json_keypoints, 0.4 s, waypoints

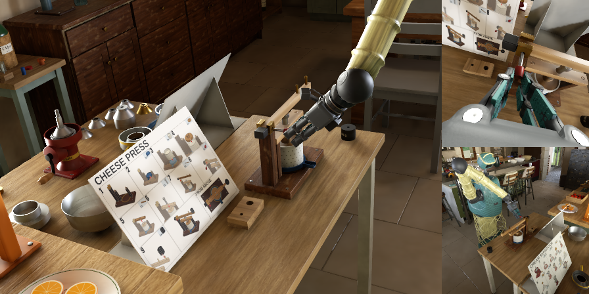R 628 -14 963, 70 8 -71, 12 -99 0, 17. Camera -75 1129 1681, 57 -67 -48, -79 -60 -11
{"arm": {"points": [543.8, -23.1, 1048.0, 626.0, 4.5, 963.1, 630.3, -31.7, 963.3]}}

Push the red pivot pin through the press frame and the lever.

{"arm": {"points": [550.0, -23.3, 1048.0, 632.6, 0.7, 963.2, 636.1, -26.9, 963.3]}}
